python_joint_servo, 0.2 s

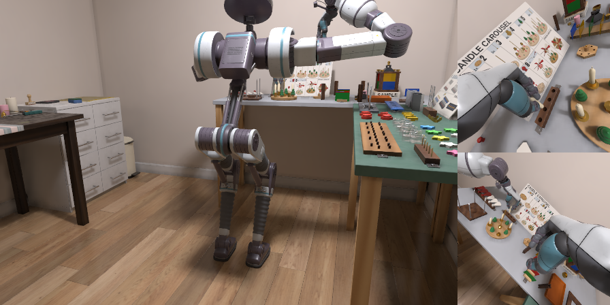R joints 148 85 -67 130 102 -91 32, 500 -345 1148, 0 0 -100, 96 30 0, 30, tips 21 33 153, 34 83 155, 9 83 154. L joints 112 31 -66 98 65 -71 22, 823 -26 905, 3 -4 -100, -76 65 -5, 2, tips 22 -45 153, 34 -67 154, 9 -67 154. Torso joints 275. Base. Camera -1533 -490 1032, 91 33 -26, 33 -94 -2
right.servo_j([2.590, 1.485, -1.167, 2.273, 1.789, -1.581, 0.558])
right.gripper.move(0.030)
right.move_thumb(0.021, 0.033, 0.153)
right.move_index(0.034, 0.083, 0.155)
right.move_middle(0.009, 0.083, 0.154)
left.servo_j([1.958, 0.544, -1.149, 1.709, 1.143, -1.237, 0.391])
left.gripper.move(0.002)
left.move_thumb(0.022, -0.045, 0.153)
left.move_index(0.034, -0.067, 0.154)
left.move_middle(0.009, -0.067, 0.154)
torso.move(0.275)
base.move(0.000, 0.000, 0.000)

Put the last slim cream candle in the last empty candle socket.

right.servo_j([2.590, 1.486, -1.167, 2.273, 1.789, -1.581, 0.557])
right.move_thumb(0.021, 0.032, 0.154)
left.servo_j([1.972, 0.540, -1.141, 1.711, 1.152, -1.254, 0.395])
left.gripper.move(0.000)
left.move_thumb(0.022, -0.051, 0.151)
left.move_index(0.033, -0.065, 0.153)
left.move_middle(0.009, -0.064, 0.152)
